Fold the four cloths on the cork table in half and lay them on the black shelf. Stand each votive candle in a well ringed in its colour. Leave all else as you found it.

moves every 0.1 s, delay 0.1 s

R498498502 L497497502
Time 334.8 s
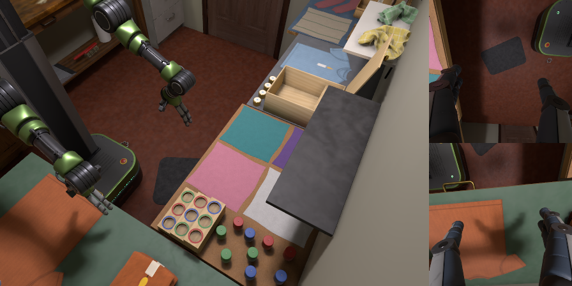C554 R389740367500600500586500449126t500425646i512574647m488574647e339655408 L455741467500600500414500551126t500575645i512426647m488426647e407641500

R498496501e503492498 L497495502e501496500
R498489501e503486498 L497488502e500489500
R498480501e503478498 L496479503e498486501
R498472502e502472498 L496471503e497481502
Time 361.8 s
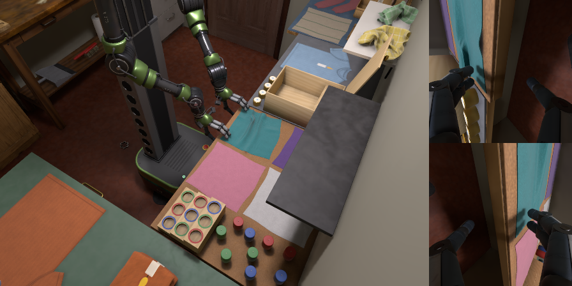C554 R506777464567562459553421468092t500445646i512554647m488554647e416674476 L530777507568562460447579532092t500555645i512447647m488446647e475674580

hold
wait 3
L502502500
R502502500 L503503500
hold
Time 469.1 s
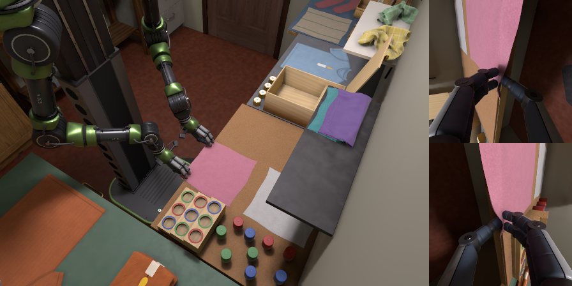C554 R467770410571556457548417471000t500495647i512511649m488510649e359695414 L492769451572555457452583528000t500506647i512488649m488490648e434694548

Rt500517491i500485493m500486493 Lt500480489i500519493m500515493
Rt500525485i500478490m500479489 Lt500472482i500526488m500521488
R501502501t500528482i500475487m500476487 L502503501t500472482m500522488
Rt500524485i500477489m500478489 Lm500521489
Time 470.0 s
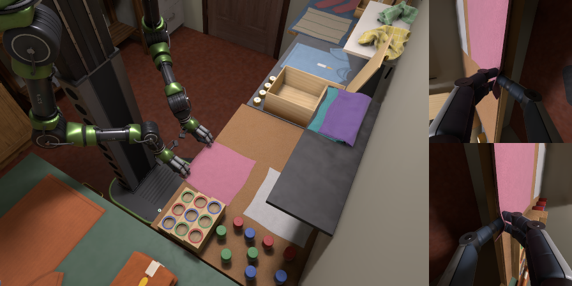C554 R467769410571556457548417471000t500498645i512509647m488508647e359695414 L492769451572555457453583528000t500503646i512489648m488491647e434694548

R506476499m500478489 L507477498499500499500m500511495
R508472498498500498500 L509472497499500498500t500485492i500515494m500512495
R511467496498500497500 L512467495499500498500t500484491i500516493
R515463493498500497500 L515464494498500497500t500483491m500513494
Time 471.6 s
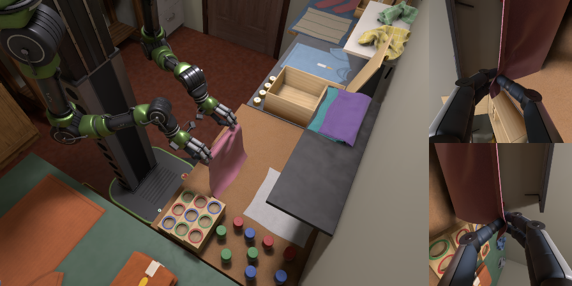C554 R493717396579540454534408479000t500499645i512508647m488508647e373699421 L517718436578541453465591521000t500502645i512491648m488491647e436699532

R531456482497500495500 L532456483497500495500
R531455483497500495500 L531455483496500495500
R530455483497500494500 L531454484496500495500
R529454484496500494500 L530454485496500494500
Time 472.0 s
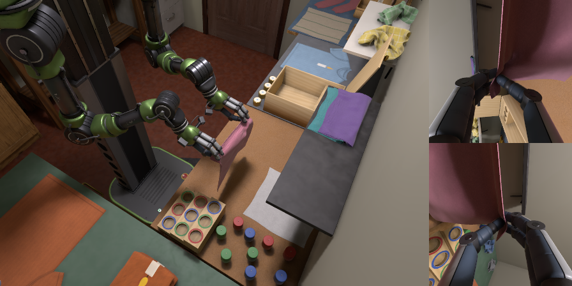C554 R503702390581533452529406483000t500499645i512508647m488508647e386701421 L527702430581534452471594518000t500502645i512491648m488491647e442700522

R528453484496500494500 L529454485497500494500
R527452485496500494500 L527453485497500494500
R525452484496500494500 L526452485496500494500
R524451484496500494500 L525452485496500494500
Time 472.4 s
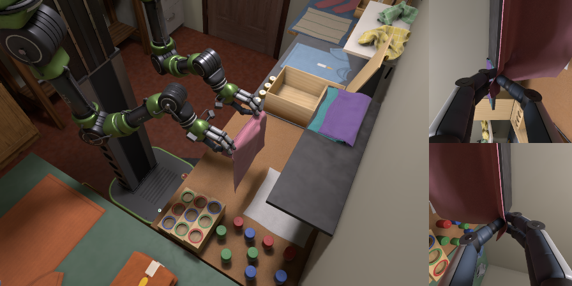C554 R512687384583526451522403487000t500499645i512508647m488508647e399700420 L536687424582527450477596514000t500502645i512491648m488491647e450700511

R524451484496500494500 L525452485496500494500
R524451484496501494500 L524451485496500494500
R524451484496501494500 L524451484496499494500
R524451483496500494500 L524451484496499494500
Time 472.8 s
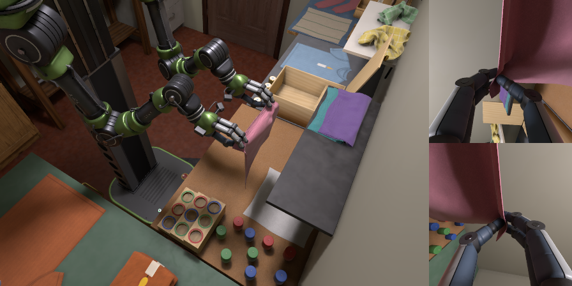C554 R519670379585518450516402491000t500499645i512508647m488507647e412698418 L544670419584519449484598510000t500502645i512491648m488491647e460698500

R524451483496500494500 L525452484496500494500
R524452482497500494500 L525453484497500494500
R524455483497500495500 L525455484497500495500
R523457484 L524458484
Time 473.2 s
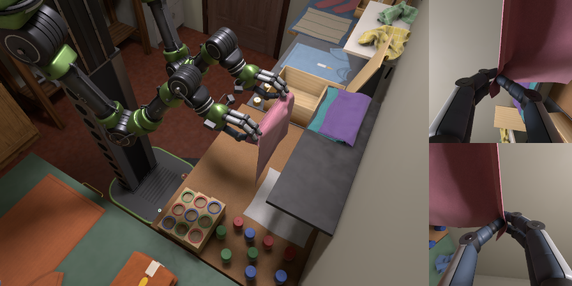C554 R527654373585511449509401494000t500498645i512508647m488507647e426693415 L551654413585512449490599506000t500502645i512491648m488492647e469694490

R521462485498500498500 L522462485498500498500
R519466486 L519466486499500498500
R517471488499500498500 L517471489
R514475489 L514475491
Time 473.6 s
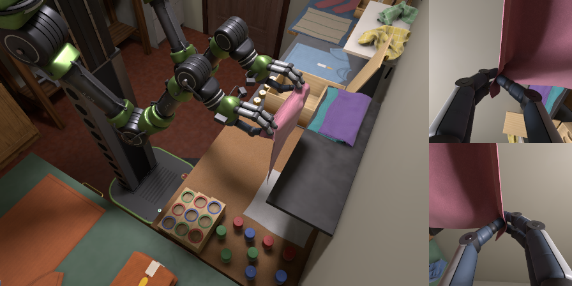C554 R534641367586507449506400496000t500498645i512508647m488507647e438687411 L559641407585508448493600504000t500502645i512491648m488492647e479687480

R511480492 L512480493499500499500
R509484494 L510484494
R506490497 L507490497
R504495499
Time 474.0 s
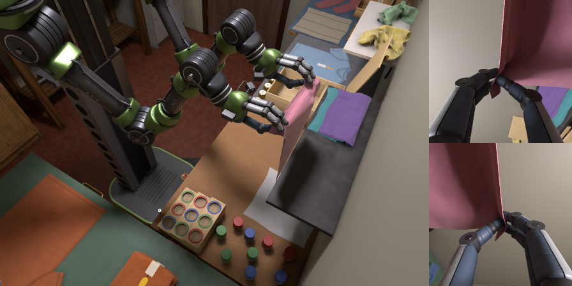C554 R538633364586506449505400497000t500498645i512508647m488507647e445682408 L563633404585507448494600504000t500502645i512491648m488492647e484682475

hold
hold
hold
hold
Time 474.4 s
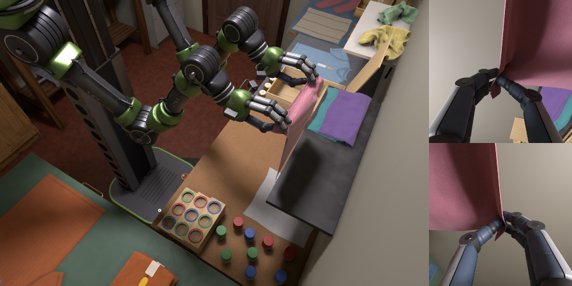C554 R539632363586506449505400497000t500498645i512508647m488507647e446681408 L563632403585506448494600503000t500502645i512491648m488492647e485681474

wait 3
R501504501 L502504502
R502507501 L503507501500499500500
R504511500 L504511500
R506514499500500501500 L505514499
R508517498 L507518497
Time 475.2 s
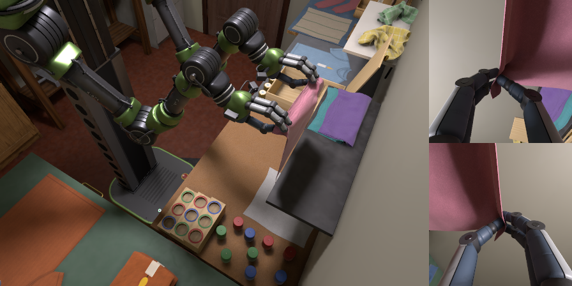C554 R540633363586506449505400497000t500498645i512508647m488507647e445681408 L564633403586506449494600503000t500502645i512491648m488492647e485681474

R510519496501500502500 L509520496501499501500
R512521495 L512521495
R514522493501501502500 L514522494501499502500
R517521492501501502500 L517521492501500502500
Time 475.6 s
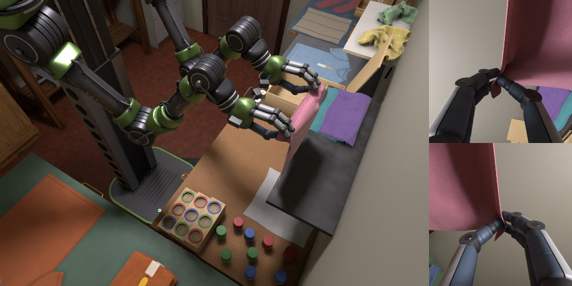C554 R543638361586507449507400496000t500498645i512508647m488507647e444682407 L567638401586507449494600504000t500502645i512491647m488492647e484682475

R519519490502500502500 L519520491501500503500
R521518489502500502500 L521518489501500503500
R521518489502500503500 L522518489502500503500
R521518489502500503500 L521518489502500503500
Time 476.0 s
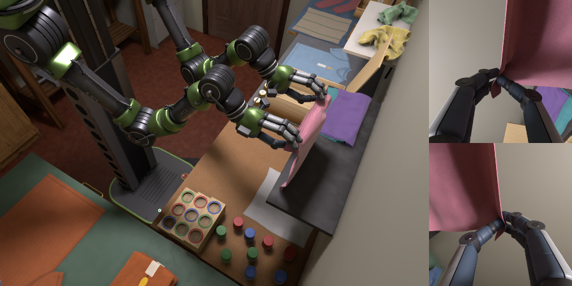C554 R548644358585510449509401495000t500499645i512508647m488507647e445681406 L572644398586510450491599505000t500502645i512491647m488492647e486681475

R520520490502500503500 L520519490502500503500
R519520490502500503500 L519521491502500503500
R519521491502500503500 L519521491502500503500
R518522491502500504500 L518522491502500503500
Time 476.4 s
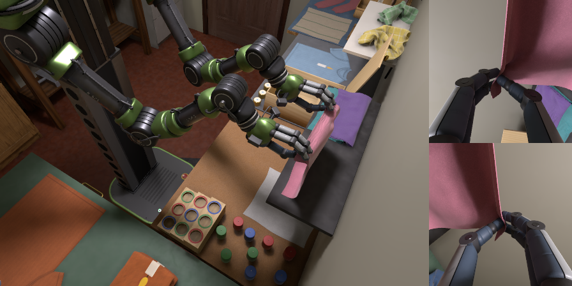C554 R555650354585514449512401493000t500499645i512508647m488507647e448679404 L579650394585514450488599507000t500502645i512491647m488492647e489679473

R518523491502500504500 L518522491502500504500
R518522491502500504500 L518523491502500504500
R518522491502500503500 L518522491502500504500
R518522491503500503500 L517523491502500504500
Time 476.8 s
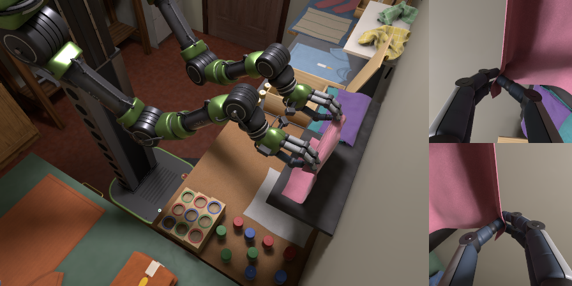C554 R561656350584518449516402491000t500499645i512508647m488507647e450676403 L585656390585518450484598510000t500502645i512491647m488492647e492676472

R518523491503500504500 L517522491502500504500
R517523491503500504500 L517522492502500504500
R517523491502500504500 L518523492502500504500
R517523491502500504500 L518522492502500504500
